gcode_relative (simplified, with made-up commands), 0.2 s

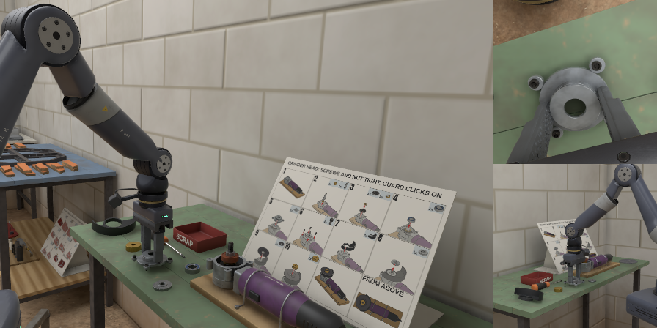R 423 251 33, 1 0 -100, -40 91 -1, 47. Camera 348 -617 411, 32 93 -17, 95 -32 6

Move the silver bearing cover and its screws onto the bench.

G91 G1 X-0.4 Y0.6 Z-9.2 A0.0 B0.0 C0.0 S37.5
